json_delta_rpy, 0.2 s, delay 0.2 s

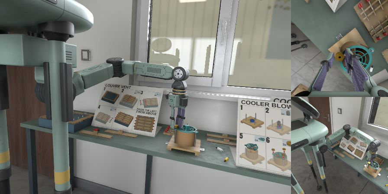R 530 -434 854, 0 0 -100, 77 -63 0, 31. Base. Camera -302 -538 1114, 94 30 -16, 32 -95 6

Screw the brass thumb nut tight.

{"arm": {"position": {"x": 0.0, "y": 0.3, "z": 0.3}, "rotation": {"roll": 0.0, "pitch": 0.0, "yaw": -15.2}, "grip": 0.13}}
